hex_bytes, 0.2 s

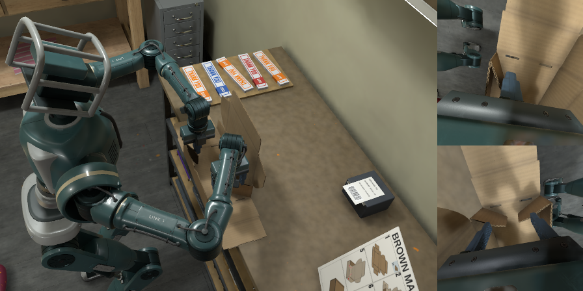R 85 1140 788, 2 100 2, -93 3 -35, 83. L -21 1171 956, -1 100 1, 93 0 36, 0. Base. Camera 2039, 4 77 64, 100 -5 0

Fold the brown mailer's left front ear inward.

8008008008008008003C475474A77B800800800FEF800800800
